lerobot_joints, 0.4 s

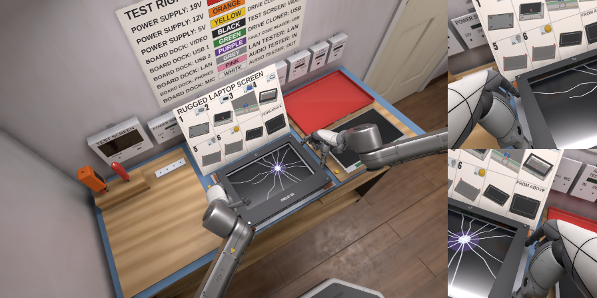R joints 61 59 -82 112 34 -48 98, 668 -152 845, 0 34 -94, 100 -5 -2, 73, tips 9 -12 133, 16 109 135, 7 47 80, -11 43 71. L joints 38 53 -46 113 38 -64 72, 664 208 851, 0 -32 -95, -100 -7 3, 73, tips 9 11 133, 17 -109 135, 6 -47 80, -11 -44 71. Torso joints 679. Base. Camera 335 300 1726, 51 -17 -85, -46 -88 -10
{"right_j1.pos": 61.3, "right_j2.pos": 59.2, "right_j3.pos": -81.6, "right_j4.pos": 112.3, "right_j5.pos": 33.9, "right_j6.pos": -48.3, "right_j7.pos": 98.2, "right_grip.pos": 70, "right_thumb_x.pos": 8.6, "right_thumb_y.pos": -11.5, "right_thumb_z.pos": 132.5, "right_index_x.pos": 16.0, "right_index_y.pos": 108.6, "right_index_z.pos": 134.9, "right_middle_x.pos": 7.1, "right_middle_y.pos": 46.6, "right_middle_z.pos": 80.1, "right_ring_x.pos": -10.6, "right_ring_y.pos": 43.1, "right_ring_z.pos": 71.0, "left_j1.pos": 37.7, "left_j2.pos": 53.2, "left_j3.pos": -46.3, "left_j4.pos": 113.2, "left_j5.pos": 38.5, "left_j6.pos": -63.9, "left_j7.pos": 72.0, "left_grip.pos": 70, "left_thumb_x.pos": 8.6, "left_thumb_y.pos": 11.2, "left_thumb_z.pos": 132.6, "left_index_x.pos": 16.5, "left_index_y.pos": -109.1, "left_index_z.pos": 135.1, "left_middle_x.pos": 6.5, "left_middle_y.pos": -47.0, "left_middle_z.pos": 80.4, "left_ring_x.pos": -10.7, "left_ring_y.pos": -43.6, "left_ring_z.pos": 70.9, "t1.pos": 679.0, "forward.pos": 0.0, "left.pos": 0.0, "turn_left.pos": 0.0}

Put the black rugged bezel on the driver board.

{"right_j1.pos": 62.5, "right_j2.pos": 59.2, "right_j3.pos": -81.3, "right_j4.pos": 113.8, "right_j5.pos": 34.5, "right_j6.pos": -49.9, "right_j7.pos": 98.3, "right_grip.pos": 55, "right_thumb_x.pos": 9.5, "right_thumb_y.pos": 0.4, "right_thumb_z.pos": 135.5, "right_index_x.pos": 22.8, "right_index_y.pos": 98.2, "right_index_z.pos": 138.3, "right_middle_x.pos": 7.2, "right_middle_y.pos": 46.6, "right_middle_z.pos": 80.2, "right_ring_x.pos": -10.6, "right_ring_y.pos": 43.1, "right_ring_z.pos": 70.9, "left_j1.pos": 38.6, "left_j2.pos": 53.1, "left_j3.pos": -46.1, "left_j4.pos": 114.4, "left_j5.pos": 38.7, "left_j6.pos": -65.3, "left_j7.pos": 72.9, "left_grip.pos": 54, "left_thumb_x.pos": 10.6, "left_thumb_y.pos": -1.7, "left_thumb_z.pos": 136.6, "left_index_x.pos": 23.6, "left_index_y.pos": -97.9, "left_index_z.pos": 138.1, "left_middle_x.pos": 6.5, "left_middle_y.pos": -47.5, "left_middle_z.pos": 80.4, "left_ring_x.pos": -10.7, "left_ring_y.pos": -44.0, "left_ring_z.pos": 70.9, "t1.pos": 679.2, "forward.pos": -0.1, "left.pos": -0.1, "turn_left.pos": 0.0}
